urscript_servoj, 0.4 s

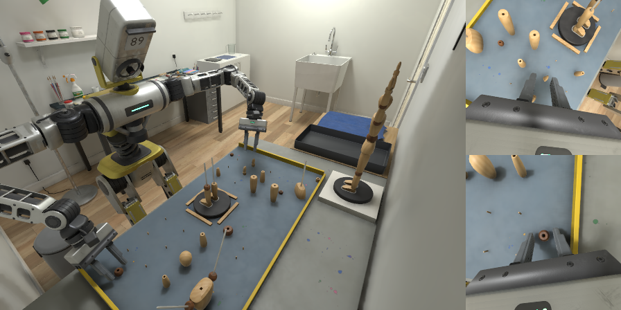R joints 75 92 -99 124 -118 42 28, 390 -360 35, 48 13 -87, 25 -97 0, 38. L joints 103 69 -106 106 -68 60 -40, 453 242 142, 17 -47 -87, -94 -34 0, 29. Torso joints 394. Base. Camera 867 -454 643, -49 68 -55, 82 58 -2
servoj([1.3021, 1.6106, -1.7337, 2.1626, -2.0627, 0.7295, 0.4840]) # right
rq_move(168) # right
servoj([1.7923, 1.1996, -1.8565, 1.8445, -1.1869, 1.0502, -0.6942]) # left
rq_move(187) # left
set_torso([0.394])
set_base([0.000, 0.000, 0.0000])

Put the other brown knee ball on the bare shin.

servoj([1.2859, 1.5792, -1.7451, 2.1339, -2.0906, 0.7072, 0.5066]) # right
